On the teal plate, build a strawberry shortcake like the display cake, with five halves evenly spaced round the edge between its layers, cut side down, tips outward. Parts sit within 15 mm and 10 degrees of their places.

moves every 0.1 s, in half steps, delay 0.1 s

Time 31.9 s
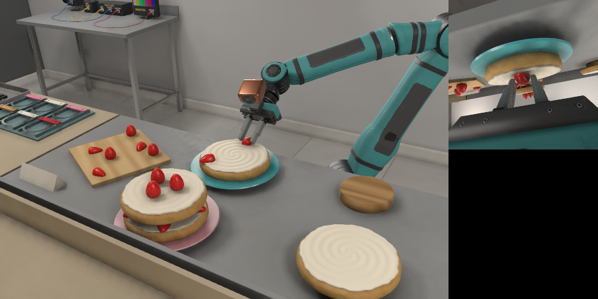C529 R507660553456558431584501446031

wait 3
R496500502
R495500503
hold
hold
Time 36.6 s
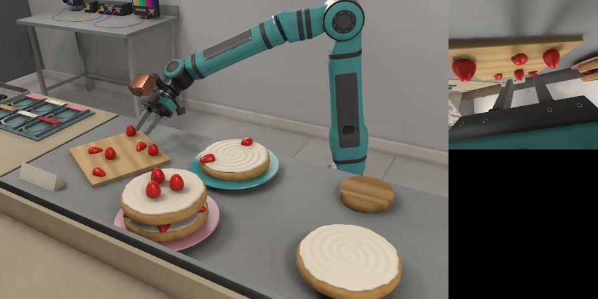C529 R423660577446558438575500434041

R498512496500500500503
R495528489
R491544487
R490548485
R493546490
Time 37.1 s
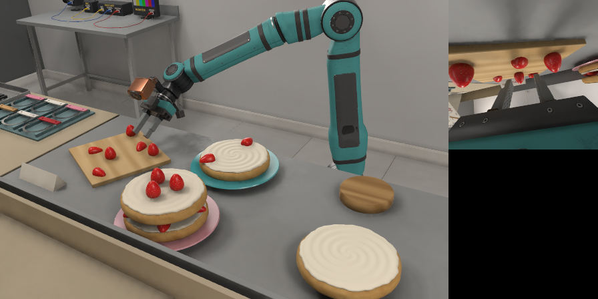C529 R422665575446558438575500434044

R497538495
R499524498
hold
hold
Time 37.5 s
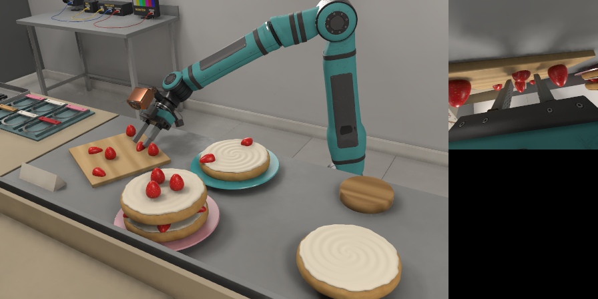C529 R421670574446558438575500434044

R503500501
hold
hold
R503498501500500500497
R503496501500500500496
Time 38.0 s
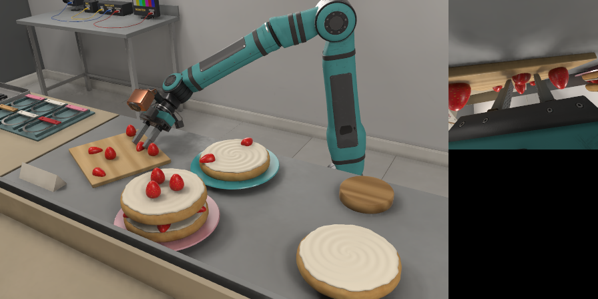C529 R421671574446558438575500434044

R503496501500500500497
hold
R501498502500500500497
hold
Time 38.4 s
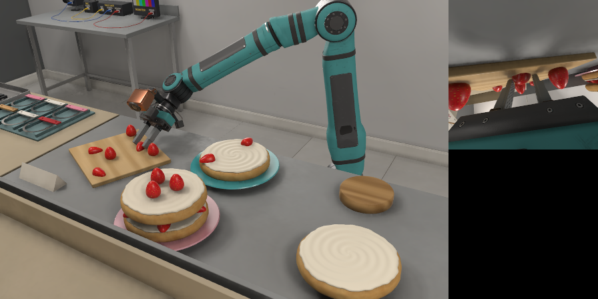C529 R421671574446558439575500434035

R501498502500500500497
R503496501
R503494501
R503480501500500500497
